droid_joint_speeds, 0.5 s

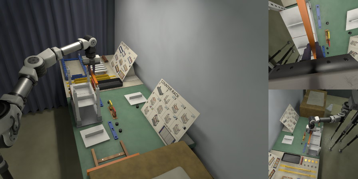R joints -73 107 97 48 73 97 -66, 679 503 310, -1 0 -100, 100 2 -1, 15. Torso joints 680. Base. Camera 498 -611 908, 35 76 -55, 92 -38 6

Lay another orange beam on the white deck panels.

[-0.02, -0.03, 0.01, 0.05, 0.01, -0.04, -0.02, 1.00, 0.000, 0.000, 0.000, 0.000]
